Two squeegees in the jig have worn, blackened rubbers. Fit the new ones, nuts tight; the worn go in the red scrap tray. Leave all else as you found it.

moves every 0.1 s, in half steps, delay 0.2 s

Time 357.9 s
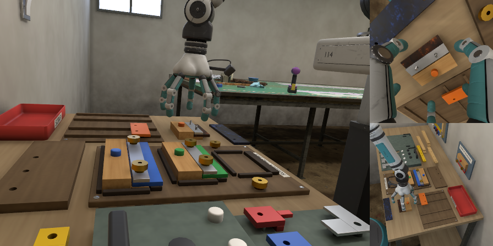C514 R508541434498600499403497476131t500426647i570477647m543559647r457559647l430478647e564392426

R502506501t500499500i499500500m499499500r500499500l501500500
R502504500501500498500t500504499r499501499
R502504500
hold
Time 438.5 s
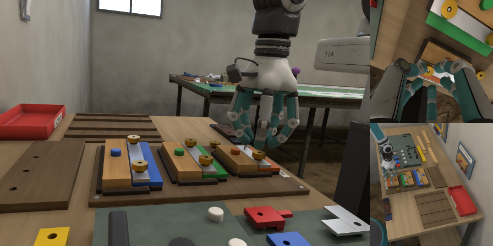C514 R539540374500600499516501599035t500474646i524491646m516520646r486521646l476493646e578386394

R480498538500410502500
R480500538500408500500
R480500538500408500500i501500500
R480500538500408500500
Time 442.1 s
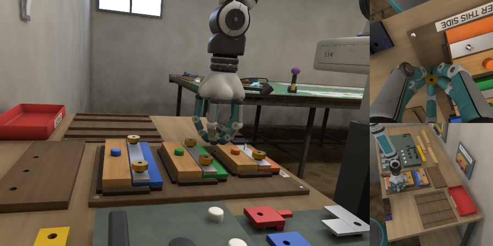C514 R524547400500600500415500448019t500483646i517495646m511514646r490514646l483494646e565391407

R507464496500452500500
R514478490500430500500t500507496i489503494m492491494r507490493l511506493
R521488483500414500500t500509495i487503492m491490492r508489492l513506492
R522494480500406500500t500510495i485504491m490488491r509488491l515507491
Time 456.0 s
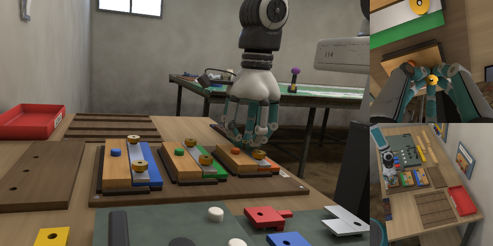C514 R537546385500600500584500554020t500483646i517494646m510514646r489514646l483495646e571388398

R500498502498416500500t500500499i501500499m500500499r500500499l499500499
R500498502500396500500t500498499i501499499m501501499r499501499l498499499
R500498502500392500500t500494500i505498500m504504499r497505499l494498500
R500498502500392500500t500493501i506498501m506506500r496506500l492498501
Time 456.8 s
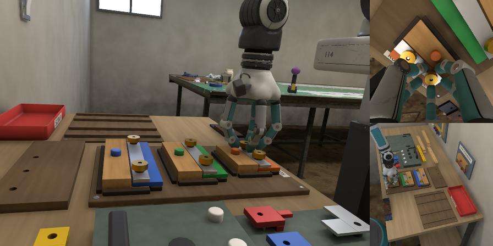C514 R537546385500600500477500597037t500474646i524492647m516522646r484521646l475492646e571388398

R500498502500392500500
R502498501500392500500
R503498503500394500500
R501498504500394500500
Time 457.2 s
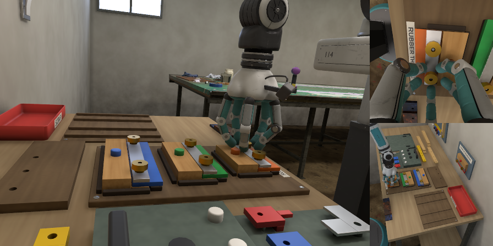C514 R537546385500600500414500551037t500474646i525492647m516521647r484521646l474492646e571388398

R500498502498394500500
R502500501498394500500
R503500503500394500500
R500498502500392500500m501501500
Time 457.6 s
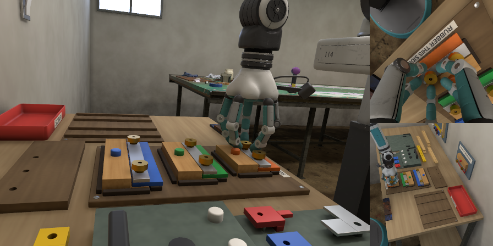C514 R537546385500600499406500465037t500474646i525492647m515521646r484521646l474491646e571388399

R500498502500392500500
R502498501500394502500
R502498501500394502500
R502498501500392500500
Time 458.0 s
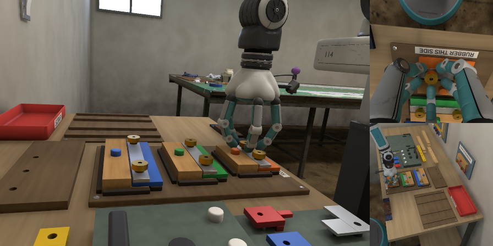C514 R537546385500600500459500409038t500474646i525492647m516522646r484521646l474491646e571388398

R501498504500392500500
R501498504500394500500t500501500i498500500m499499500r501500501l501500500
R500498502500394500500t500504500i495501500m497496500r503497501l504502500
R502498501500396500500t500508500i492502500m495493500r505494500l508503500
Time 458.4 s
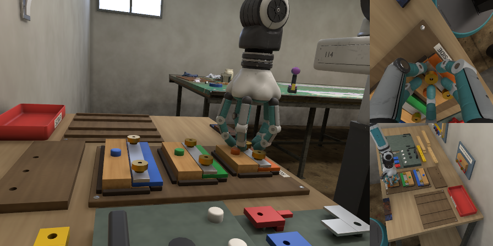C514 R537546385500600500537500407037t500474646i525492647m516522647r484521646l474491646e572388398

R502498501500430500500t500510500i495502500m494492500r504496500l510503500
Rt500505500i494502500m497496500r504495500l505502500
Rt500499500i495502500m497496500r503496500l505501500
R503500503498504500500t500504497i493502496m496494496r504495496l505502496
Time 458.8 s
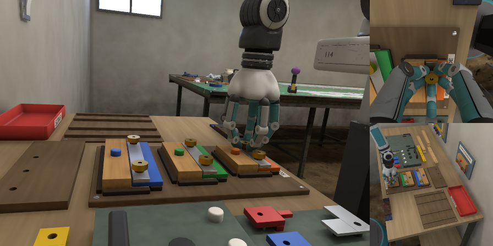C514 R537546385500600500578500437023t500481647i519494647m511516647r489516647l483494647e572388398

R502500501498538500500t500510494i488504492m492489492r507490492l511504492
R500500502500580500500t500514493i483506489m490485489r510486489l516505489
R500498502500602500500r509486491
R500496502500606500500t500512494i485506491l515504492
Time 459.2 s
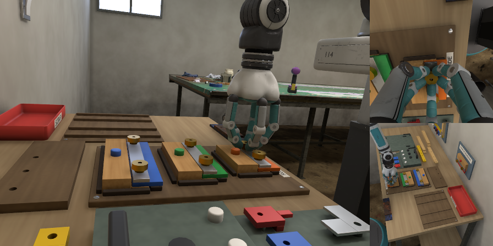C514 R537546385500600500564500423020t500482646i516494646m510514646r490515646l484495645e571388399

R501496504500606500500
R500498502500606500500r508486491
R502498501500608500500
R502498501500608500500
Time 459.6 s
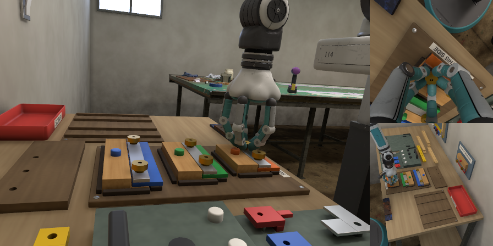C514 R537546385500600500491500400019t500483646i516494646m510514646r491515646l484495645e571388398

R500498502500606500500
R500498502500606500500
R501496504498608500500i486507491r507486491l515503491
R503496503498608500500
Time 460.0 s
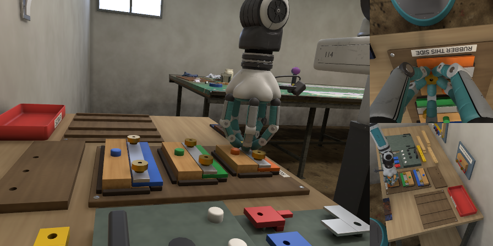C514 R537546385500600500422500437019t500482646i516494646m510514646r491515646l484495645e571389398

R502498501500606500500
R500498502500606500500
R500498502500608500500
R500498502500608500500
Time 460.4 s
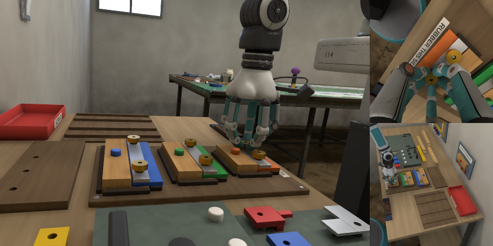C514 R537546385500600500401500511019t500482646i516495646m510514646r490514645l484495645e571388398

R502498501500606500500
R502498501500606500500
R501498504500608500500
R501498504500608500500m492485490r506486492l515504492
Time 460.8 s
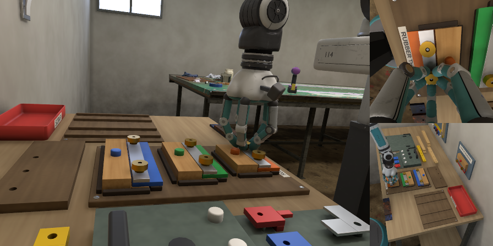C514 R537546385500600500447500585019t500482646i516495646m509514646r490514645l484495645e571389398

R502496501500606500500
R502496501500606500500
R500498502500606502500
R501498504500608502500
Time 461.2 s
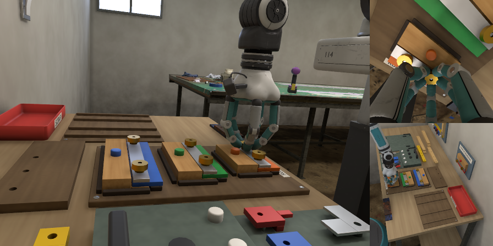C514 R537546385501600500524500597019t500482646i516495646m509514646r489514646l484494646e571389398

R503498503500608500500
R502498501500580500500
R500498502500536500500
hold
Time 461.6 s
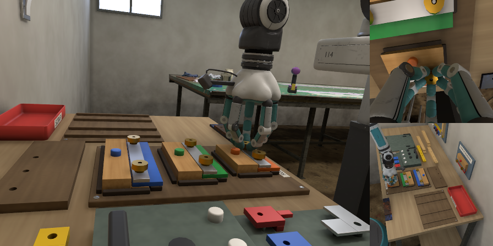C514 R537546385500600500582500557019t500482646i516495646m509514646r489514646l484494646e571389398

hold
Ri486506492m493486491r507487493l514504492
Rt500506497i493503496m497493496r503494496l507502496
R502496501500498500500t500499500i499500500m500499500r500499500l501500500
Ri501500500m500501500r499500500l499500500
R502498501500490500500t500499500r499500500
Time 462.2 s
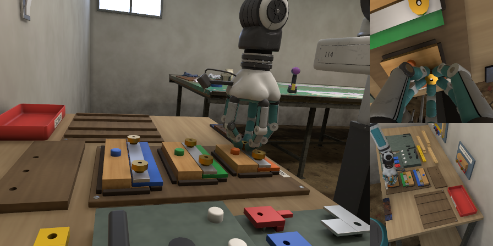C514 R537546385500600500584500554020t500482646i516494646m510515646r489514646l484494646e571389398

R500498502500454500500i501500499m500500499r499501499l499500499
R500498502498416500500t500499499m501500499l499500499
R501498504498398500500t500495500i505498500m504504500r497504500l495498500
R503498503500394500500t500494500i507497500m506505500r497505501l492498500
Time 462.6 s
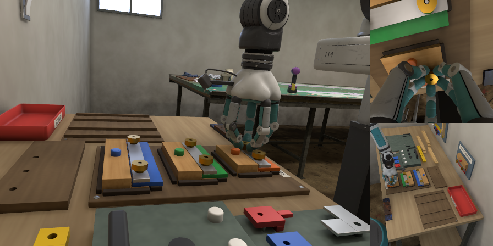C514 R537546385500600500575500566023t500480646i518494646m510517646r488515646l482494646e571389398

R502498501500392500500t500495501i507497501r497505501l494498501
R500498502500392500500i504499501
R501498504500394500500
R503498503500394500500t500499500
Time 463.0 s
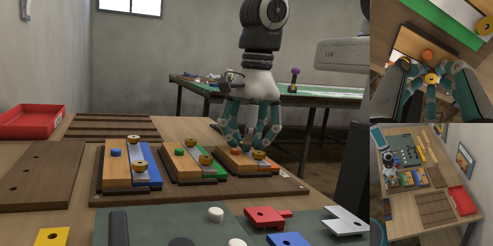C514 R537546385500600500497500600035t500474646i525492646m515521646r485520646l475492646e571388398

R502498501498394500500r500501500
R502498501498394500500
R500500502500394500500
R500500502500394500500
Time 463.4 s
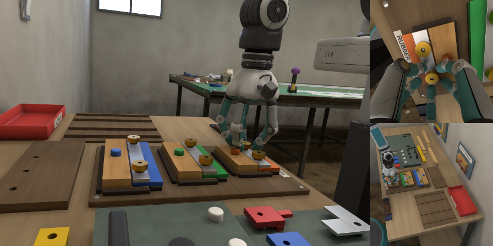C514 R537546385500600500427500568037t500473647i526492647m516522646r485521646l475491646e571388399

R500498502500394500500
R503498503500394500500
R503498503500394500500
R502498501500394500500
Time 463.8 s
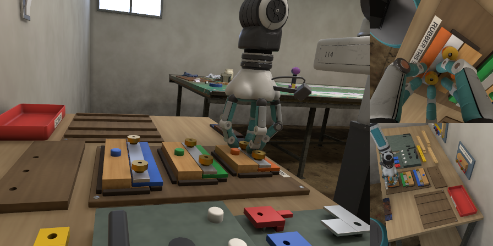C514 R537546385500600500400500495038t500473647i526492647m516522646r485522646l475491646e571388398

R500498502500394500500
R500498502498392500500
R500498502498392500500
R503498503500394500500
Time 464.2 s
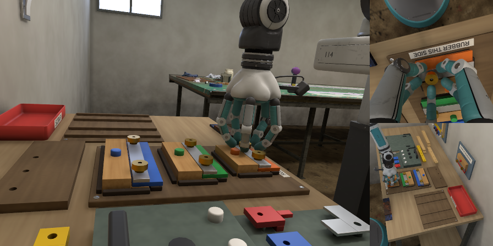C514 R537546385500600500426500432038t500473647i526492647m516522646r485522646l475491646e571388398

R503498503500394502500
R502498501500394502500
R502498501500394500500
R500498502500394500500
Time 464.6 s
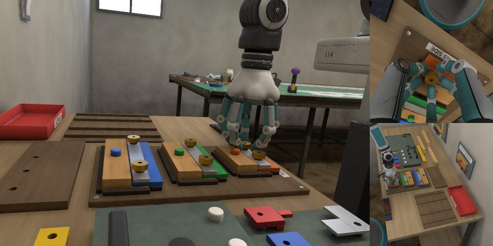C514 R537546385500600500497500400038t500473647i526492647m516522646r485522646l475491646e571388399

R501498504500394500500
R501498504500394500500
R502498501500394500500t500501500i499500500l500501500
R502500501500394500500t500504500i495501500m498498501r502497500l504502500
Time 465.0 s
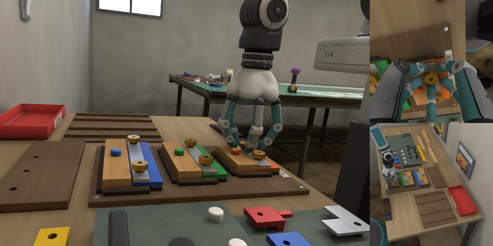C514 R537546385500600500576500435038t500473647i526492647m516522646r485522646l475491646e571388398

R502500501498394500500t500508500i492502500m496495501r504494500l507503500
R500498502498420500500t500508500i494502500m494492500r506491500l510503500
R501498504500462500500i494502500m497495500r503496500l505501500
Rt500504500i495502500m496495500r503496500l505501500
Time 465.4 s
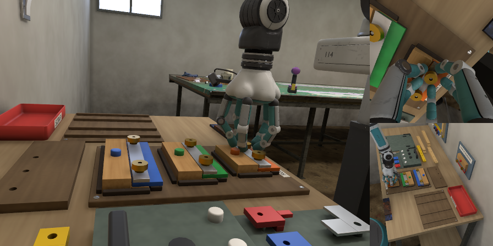C514 R537546385500600500600500499032t500477647i522493647m515520647r486520647l478493647e571389398

Rt500503498i495502497m498497497r502497497l505501497
Rt500506497i491503495m495493495r505492495l510503495
Rt500509495i488504492m493490493r508489493l514505492
R502498501500502500500i488503493m493491494l513504492
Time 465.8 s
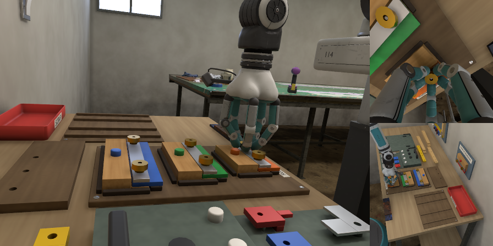C514 R537546385500600500599500516021t500482647i518495647m511515647r489515647l482494647e571389398

R502496501500504500500r507491494
Rl512503493
R500498502500530500500
R500498502500572500500
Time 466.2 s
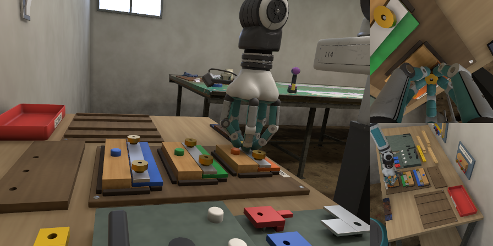C514 R537546385500600500599500514019t500483646i517495646m511514646r490514646l483495646e571388398

R500498502500598500500
R500498502500606500500t500508495i488503493m492492494r507490493l513503493
R500498502500606502500t500510494i485504491m490490492r508488491l516504491
R501496504500606502500t500511493i483504490m489488491r509486490l517505490
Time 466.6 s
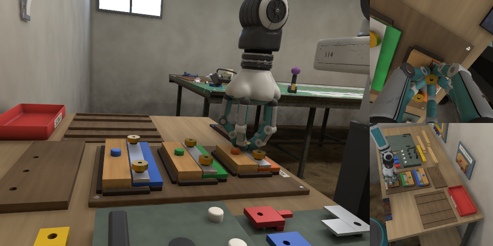C514 R537546385500600500592500461019t500483646i517495646m511514646r490514646l483495646e571389398

R503496503500608500500
R502498501498608500500t500511494r509487491
R500498502498606500500i484504491m489489492l518504490
R500498502500606500500
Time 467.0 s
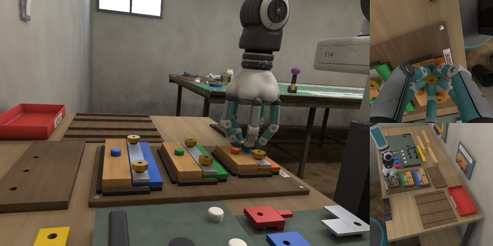C514 R537546385500600500545500411018t500483645i517495646m511514645r490514645l483495646e571388398

R500498502500608500500
R500498502500608500500
R501496504500606500500
R502496501500606500500
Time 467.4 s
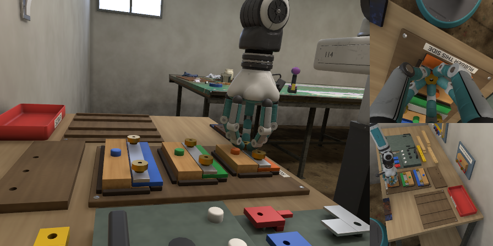C514 R537546385500600500468500405018t500483646i517495646m511514646r490514645l483495646e571389398

R502498501498608500500
R501498504498608500500
R501498504500606500500
R500498502500606500500
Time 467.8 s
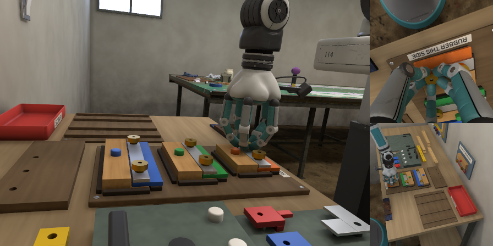C514 R537546385500600500406500466018t500483646i517495646m511514646r490514645l483495646e571389398

R502498501498608500500
R502496501498608500500
R500496502500606500500
R500498502500606500500
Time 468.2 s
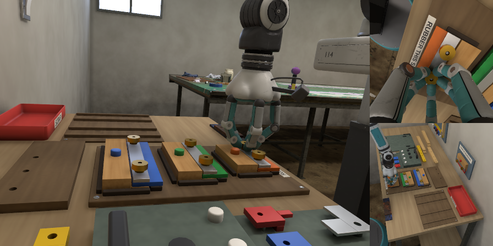C514 R537546385500600500406500535018t500483646i517495646m511514646r490514645l483495646e571389398

R500498502500608500500i483503491m488490492l518503490
R501498504498608500500
R502496501498606500500t500508496i489502494m491495495r505491495l513501493
R502496501500606500500i489504494
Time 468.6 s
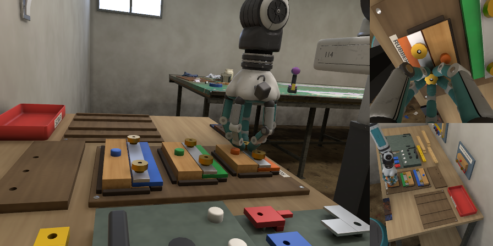C514 R537546385500600500469500595018t500483646i516494646m511514646r491514645l483495646e571389398

R500498502500608500500t500509495i488505493m488494494r504488494l515501492
R501498504500592500500t500511494i486507491m485492492r504485492l517502491
R501498504500550500500t500512493i487509491m484491491r504483491l518501490
R501496504500516500500i489512492m488490491r501482491l518499490
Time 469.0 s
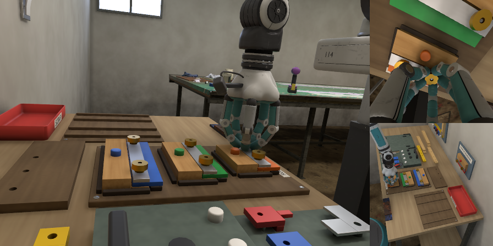C514 R537546385500600500537500593020t500483646i515492646m513513646r493516646l484495646e571389398

Rm488491492l519498490
Ri490514493r499481492l519497490
hold
Rt500507496i494509495m493495495r503491495l512500494
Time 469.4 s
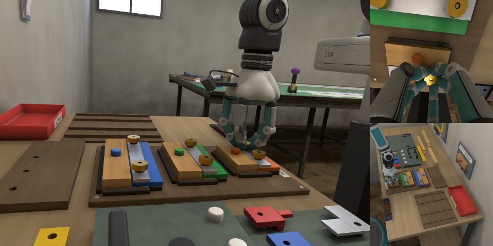C514 R537546385500600500556500583018t500483646i513490645m510513645r494516645l483497646e571389398

R502498501500500500500t500501499i499501499m499499499r500498499l502500499
R502498501500498500500t500499500i500500499m500501500r500501500l499500500
R501498504500496500500i501500500r499500500
R501496504500496500500t500499500m500501500r499500500l500499500
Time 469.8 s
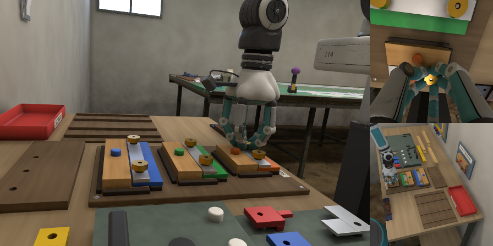C514 R537546385500600500555500583020t500482646i514490645m511514646r495517645l482497646e571389398

Ri501500500l500499500
R502492501t500496499i504499499m502503499r497503499l497498499
R502482501t500492500i509499500m505507500r493506500l492496499
R500470502t500492501i510500501m505507501r491505501l492495500
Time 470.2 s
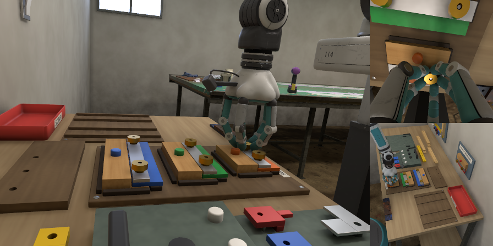C514 R537546385500600500553500584023t500480646i516489646m511515646r494518646l480497646e572388399

R500462502i509501501m504506501
R502452501i505502501r495502501
R500442502t500499500
R500446502t500499500
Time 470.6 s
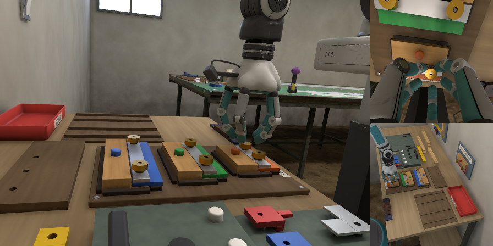C514 R537539385500600500554500584039t500472647i526490646m516522646r485523646l473492646e579384401

R501468504r499500500
hold
hold
hold
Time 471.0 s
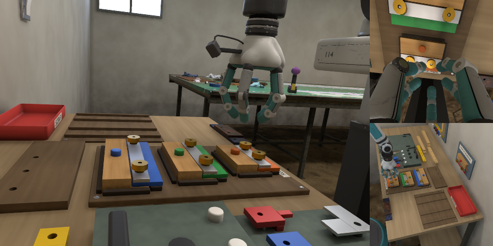C514 R537531385500600500554500584042t500471647i527491646m517523646r483524647l472491646e585380403

B501501500
Ri501500500 B507505500
B516513500
B526520500
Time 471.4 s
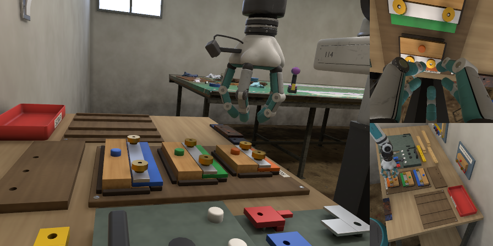C514 R537531385500600500554500584042t500471647i527491646m517523646r483523646l472491646e585380403

R497502495500500500500 B534527500
B541532500
B546536500
B549538500
